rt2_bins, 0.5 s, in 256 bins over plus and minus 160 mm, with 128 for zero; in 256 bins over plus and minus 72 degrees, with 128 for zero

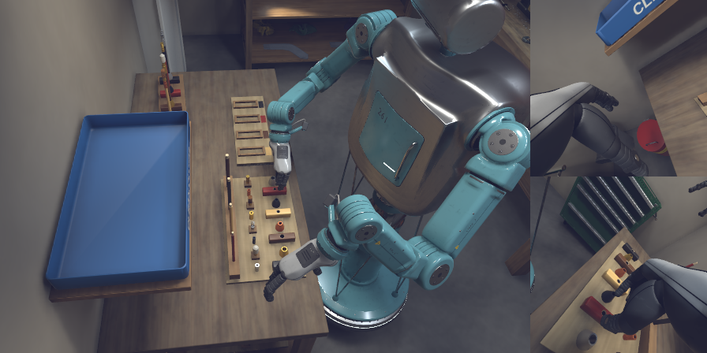R 353 -161 77, 10 -4 -99, 34 94 0, 24, tips 15 20 124, 15 73 126, 6 44 75. L 537 247 293, 0 0 -100, -100 0 0, 96, tips 15 12 123, 21 -106 124, 4 -106 125. Base. Camera 782 552 1104, -30 -56 -77, -90 43 4

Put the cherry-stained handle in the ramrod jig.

0 127 129 114 127 128 130 195 128 129 128 128 128 128 128 128 128 128 128 128 128 128 128 0 128 128 128 128 128 128 128 128 128 128 128 128
